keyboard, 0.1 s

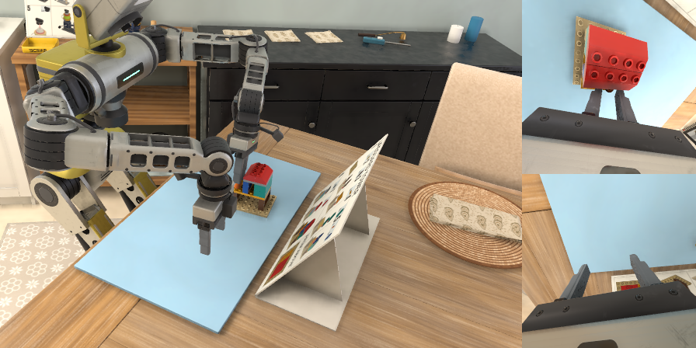R -47 704 746, 0 100 0, 31 0 95, 73. L 1 742 1024, -8 96 -27, -29 -28 -92, 24. Base. Camera 835, 5 58 81, 100 -8 0

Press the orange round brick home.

L> f2 s1
